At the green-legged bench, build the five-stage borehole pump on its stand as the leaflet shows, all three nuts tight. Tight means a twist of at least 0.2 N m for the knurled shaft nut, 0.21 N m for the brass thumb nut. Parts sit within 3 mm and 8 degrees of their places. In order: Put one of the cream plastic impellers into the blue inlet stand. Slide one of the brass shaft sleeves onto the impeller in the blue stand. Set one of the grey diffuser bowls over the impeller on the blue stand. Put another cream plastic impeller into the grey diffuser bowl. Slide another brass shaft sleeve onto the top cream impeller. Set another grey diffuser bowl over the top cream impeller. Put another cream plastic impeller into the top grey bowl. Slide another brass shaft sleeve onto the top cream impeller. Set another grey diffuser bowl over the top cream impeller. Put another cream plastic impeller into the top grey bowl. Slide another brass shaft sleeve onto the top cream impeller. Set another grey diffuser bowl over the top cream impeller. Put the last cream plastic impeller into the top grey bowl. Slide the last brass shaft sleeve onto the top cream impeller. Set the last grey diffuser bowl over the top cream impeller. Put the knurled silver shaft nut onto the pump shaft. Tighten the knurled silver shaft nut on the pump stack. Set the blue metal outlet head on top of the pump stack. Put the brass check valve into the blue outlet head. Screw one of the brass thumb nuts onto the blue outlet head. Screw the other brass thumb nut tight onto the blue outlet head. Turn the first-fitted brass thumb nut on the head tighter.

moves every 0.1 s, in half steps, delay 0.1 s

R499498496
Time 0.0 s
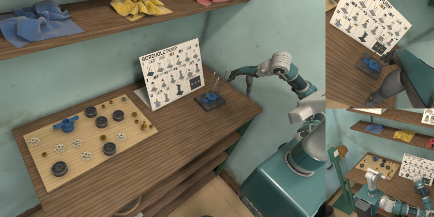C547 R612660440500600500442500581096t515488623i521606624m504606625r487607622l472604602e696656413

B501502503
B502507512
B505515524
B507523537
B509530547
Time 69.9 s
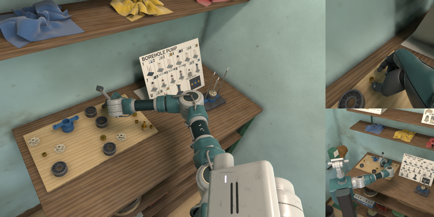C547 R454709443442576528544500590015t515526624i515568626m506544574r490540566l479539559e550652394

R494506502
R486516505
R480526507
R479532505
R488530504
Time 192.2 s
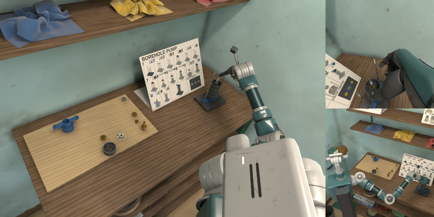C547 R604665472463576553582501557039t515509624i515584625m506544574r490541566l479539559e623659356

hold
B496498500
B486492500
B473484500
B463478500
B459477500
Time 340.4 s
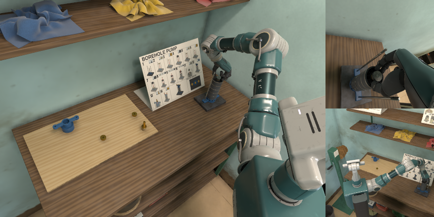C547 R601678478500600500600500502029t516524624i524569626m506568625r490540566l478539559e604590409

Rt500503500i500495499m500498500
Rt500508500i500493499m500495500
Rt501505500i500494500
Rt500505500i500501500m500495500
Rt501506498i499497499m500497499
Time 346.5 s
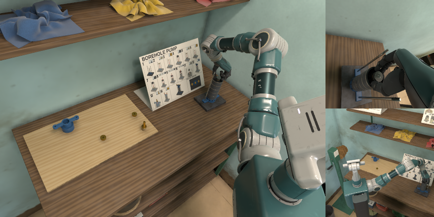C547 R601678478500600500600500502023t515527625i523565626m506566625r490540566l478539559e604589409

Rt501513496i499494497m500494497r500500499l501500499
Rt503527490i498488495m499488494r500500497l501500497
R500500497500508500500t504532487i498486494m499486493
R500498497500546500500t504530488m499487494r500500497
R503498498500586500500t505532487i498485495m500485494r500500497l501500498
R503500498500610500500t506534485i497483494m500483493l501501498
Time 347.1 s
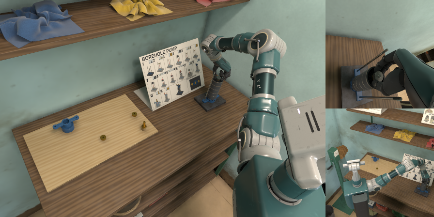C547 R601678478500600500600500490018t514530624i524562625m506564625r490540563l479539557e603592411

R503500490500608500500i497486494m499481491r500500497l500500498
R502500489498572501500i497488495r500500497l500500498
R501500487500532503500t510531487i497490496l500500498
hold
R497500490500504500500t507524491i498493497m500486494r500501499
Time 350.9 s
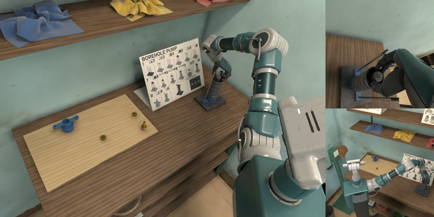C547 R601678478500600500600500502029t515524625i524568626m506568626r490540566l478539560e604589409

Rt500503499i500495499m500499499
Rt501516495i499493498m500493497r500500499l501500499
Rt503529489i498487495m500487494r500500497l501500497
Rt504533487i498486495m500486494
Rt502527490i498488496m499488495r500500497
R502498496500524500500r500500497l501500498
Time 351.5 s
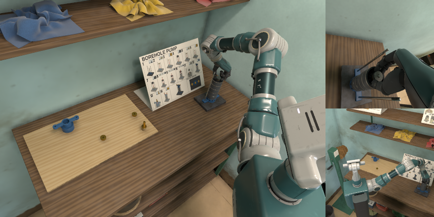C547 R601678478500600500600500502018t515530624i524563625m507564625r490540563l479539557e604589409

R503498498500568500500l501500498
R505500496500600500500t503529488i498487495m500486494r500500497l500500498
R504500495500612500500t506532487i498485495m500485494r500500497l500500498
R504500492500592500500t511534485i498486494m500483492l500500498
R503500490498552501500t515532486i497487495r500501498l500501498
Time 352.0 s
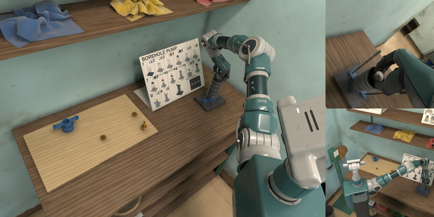C547 R601678479500600500584500445016t507532623i524561625m506565625r490540560l479540554e600602416

Rt519531487i497490496r500501498l500501498
R501498492501504502500t521529489i497491497
Rt511515496i498495498m500491496
Rt497500500i500497499m500502501r500499501l500499501
R506498498500500500500t496499499i500497499m500503501
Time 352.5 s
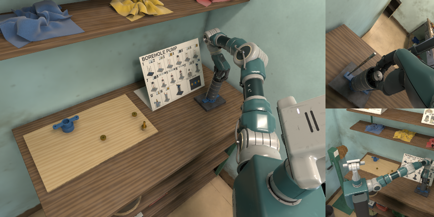C547 R600678478500600500569500427015t507532623i525562625m506562624r490541557l478541552e599608418

Rt498499499i500499499m500504500
Rt500499499i500500499m500503500
R501498494t501498500i500502500m500503500
Rt506495501i499505500m500503500r500500503l501500502
Rt510495502i499505501m500501500l501499503
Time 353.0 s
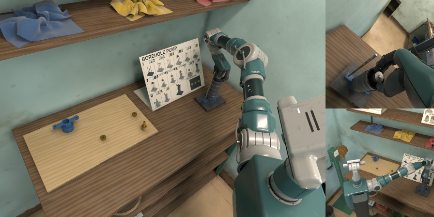C547 R601678478500600499568500427021t503529622i525562624m506567625r490539558l478540553e599609418

Rt509497502i499504501r500500503l500500505
Rt506500501i499502501r500501504
Rt504500500i499502500
Rt504500500i499502500r500501503l500500502
Ri500501500r500500502
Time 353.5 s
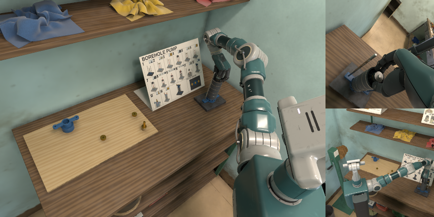C547 R601678478500600499569500427027t513526624i524567625m506568625r490540564l478539558e599609418

Rl501500501
hold
R501500494500480500500
R501498494500446500500t501499501i500501501
R499498496503418500500t501498501
R499496496503408500500i501502501
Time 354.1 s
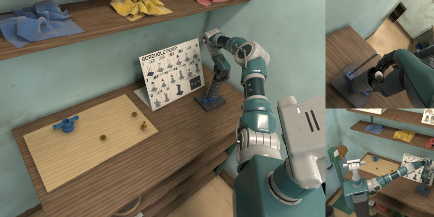C547 R601678478500600499580500439026t516527624i523567625m506568625r491540565l479539559e600604417

R499498496500426500500t499497500i501502500
R500500497500462500500
R502500499500490500500t499499500
hold
Rt499506500i500495500m500495500
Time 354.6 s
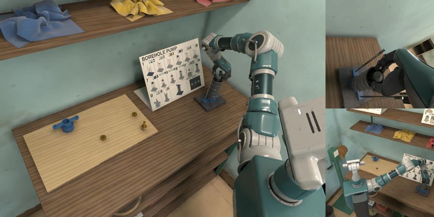C547 R601678478500600500599500485029t516524625i524569625m506568625r491540565l479539559e602593411

hold
Rt500506500i499494500
Rt500501500i500494500m500501500
Rt500508498i499497499m500497499
Rt502522493i499491497m499490496r499501498l500500498
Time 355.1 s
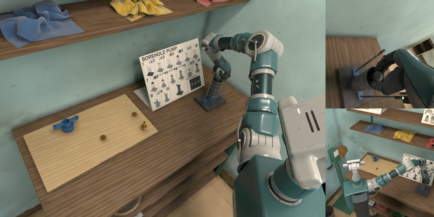C547 R601678478500600500599500484022t515527625i524563626m506566625r491540565l479539559e602592411

Rt503528490i498489496m499487495r500500497
Ri498488496l500500497
R502498496500518500500t502526490m500488495r500500497
R504498495500552500500i498487495r500500497l501501498
R505500496500580500500t502527489m500487495l501501498
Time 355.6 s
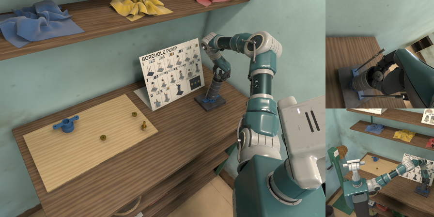C547 R601678478500600500597500476018t514530624i524562625m506564625r490540562l479540556e602593412

R504500495500590500500t505530488i497486495m500485494r500500497l500501498
R504500492500572500500t509533486i497486495m499483493l500500498
R503500490498540501500t514534486m499481491r500501497l500500498
R500498490500516500500t518532487i497489496l500501498
R500498490501506502500t519531488i497492497m499482492l500501498
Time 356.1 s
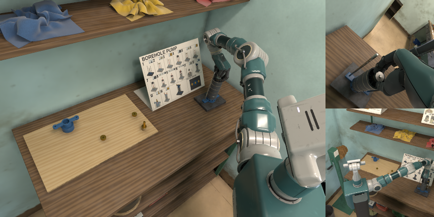C547 R601678479500600499570499429015t504531623i525557624m507565625r491541558l479541553e599608418

Rt510516496i498496499m498491497l500500499
Rt497501499i500499500m499500500r500499501l500499501
R500498490500502500500t493500499i501501500m499501500
Rt495500499i501502500m500501500
R499500491t497500499i500503500m500502500
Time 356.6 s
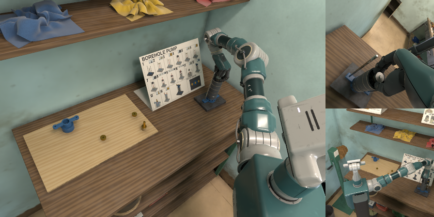C547 R602678479500600500568500427020t506527624i525558624m507566626r491540558l478540553e599608418

Rt498499499i500503500m500503500
Rt503497500i500506500m500504500r500500502l500500502
R501498494t507497501i499508500m499502500
Rt509498501i498506501r499501505l501498503
Rt509499501m499501500r500500504l501498503
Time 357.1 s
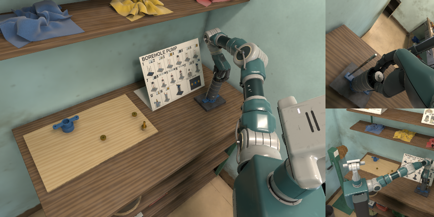C547 R601678478500600500568500427027t509526624i525567625m507569625r491540560l478540555e599609418

Rt507499501r500499503l501499503
Rt506499501r500500502
Rr500500502l500500502
hold
Rt501498500r500500502l500500501
R501500494500474500500t500498500
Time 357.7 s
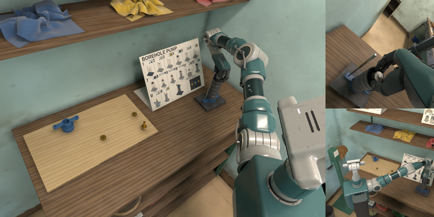C547 R601678478500600500568500427027t518526625i523568625m506570625r490540565l479538559e599609418

R500500497500430500500t499498500i500502500
R499498496502396499500
R499498496502384499500t498497501
R501486494500406500500i501502501
R502466496500452500500t498497501
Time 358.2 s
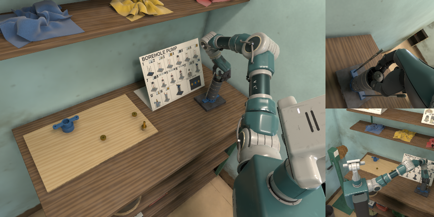C547 R601678478500600500598500480028t517526624i523568625m506569625r490540566l479539559e602593412

R502442499t498499500m500499500
R499420498500500500500t499501499i500499499
R501416487500494500500
R505432469501484502500i500499500
R508462450503474500500
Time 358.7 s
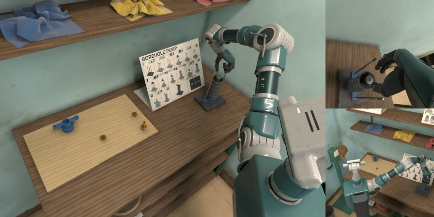C547 R601663478500600500600500503029t515525624i524569625m506569625r490540566l479539559e605582404

R510490439503466500500
R511508430503462500500
R512514427503462500500e558474451
R511514426503460500500e580492454
R512514427503460500500e594510456
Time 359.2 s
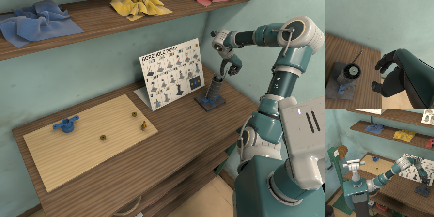C547 R603660463499600502595500532028t515525624i524568626m506569625r490540566l479539559e615570390

R509514427503460500500e594520456
R500514428501460502500e609546463
R480514431501460502500t500494500i500506500m500506500e605566478
R456514436501462502500t500489500i500511500m500511500e581570496
R429516446501464502500e550574525
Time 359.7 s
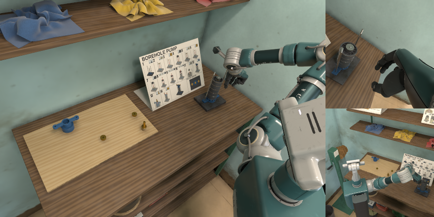C547 R603664445497600504577500563031t515524624i524569626m506570625r490540566l479539559e641577378

R402514457501468502500t500494500e516568553
R388514468501472502500e479548570
R382512474501476502500e451530575
R382512474501480502500e440528578
R384510476501480504500
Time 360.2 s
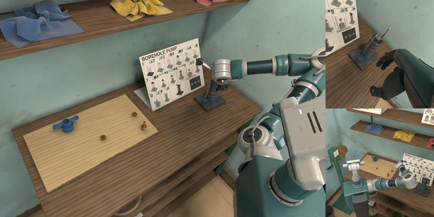C547 R579668435494600504557500582050t515514624i524579626m506580625r490540566l479539559e643591391

R409508480501484504500
R455504488
hold
R503498498
hold
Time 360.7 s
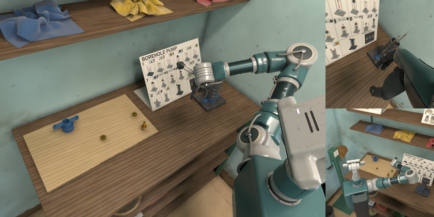C547 R561669431492600504548500588050t515514624i524579626m506580625r490540566l479539559e632596402

hold
hold
R496500501
R497500502
hold
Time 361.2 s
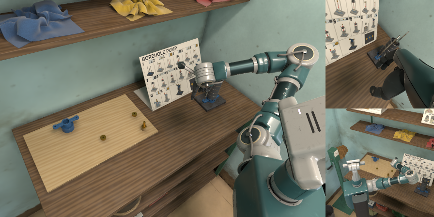C547 R562669432492600504548500588050t515514624i524579626m506580625r490540566l479539559e632596402

hold
hold
R455502488500490500500
R407508481501482502500
R382514477501478502500
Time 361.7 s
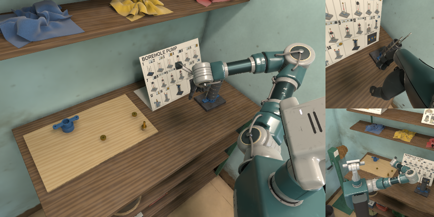C547 R556669431491600504544500590050t515514624i524579626m506580625r490540566l479539559e630597404

R382514477501480502500e415590564
R386510476500480503500e412610556
R388510475501480504500e407632545
R389512476501480504500e399650528
R389514476501480504500e394654510
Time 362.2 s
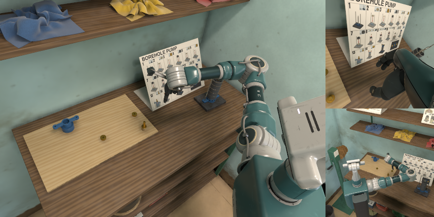C547 R529672427489599503529500596050t515514624i524579626m506580625r490540566l479539559e607623420

R388512478501478502500e392624494
R386510476502478503500e395578485
R385508474502478503500e408534485
R388508475502478503500e415506485
R388508478501478504500e423488486
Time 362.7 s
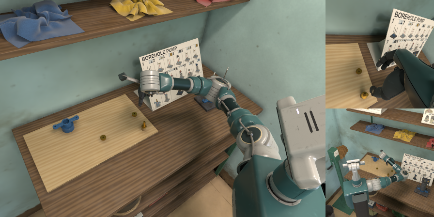C547 R496676421487599500508501600050t515514624i524579626m506580625r490540566l479539559e579650419

R389508479502478506500e424492481
R389508479502478506500e425502475
R389510479501478504500
R389510479501480504500
R389510479501480504500
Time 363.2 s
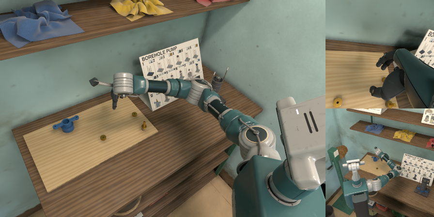C547 R467678416485599498489501599050t515514624i524579626m506580625r490540566l479539559e558650413

R390510478501478504500
R389508479499478506500
R389508479499478506500
R389510479500480507500
R392510480502480506500
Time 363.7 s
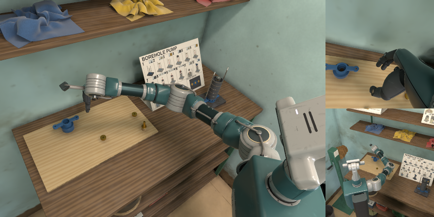C547 R438681411483598493471501596050t515514624i524579626m506580625r490540566l479539559e537649400

R398508482501480504500
R421506486501484504500
R446502490501490504500
R474498499
R494496502
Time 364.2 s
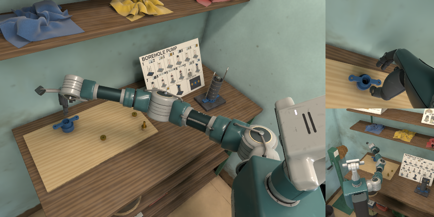C547 R416683407482598491458501591050t515514624i524579626m506580625r490540566l479539559e520644382

hold
hold
hold
hold
R506498495
R509496496
